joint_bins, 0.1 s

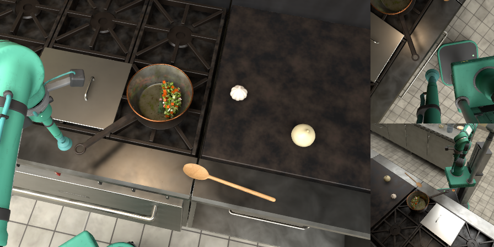R joints -57 -11 6 92 -39 115 19, 264 300 323, 2 -1 -100, 0 -100 1, 40. Torso joints 538. Camera 303 -109 1134, 25 34 -91, 84 -54 2

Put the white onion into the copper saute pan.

135 129 130 129 128 120 126 255 128
